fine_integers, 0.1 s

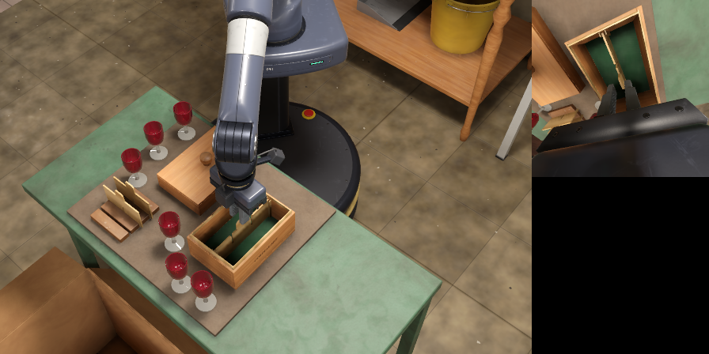R 626 -179 119, -1 -2 -100, 82 57 -2, 18. Base. Camera 1408 -242 1260, -60 9 -79, 18 98 -2
62624,-17904,11900,-14629,-27795,372,1787,0,0,0

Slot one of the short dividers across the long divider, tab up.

61991,-19106,13616,-16518,-26685,382,1787,-4,-20,0
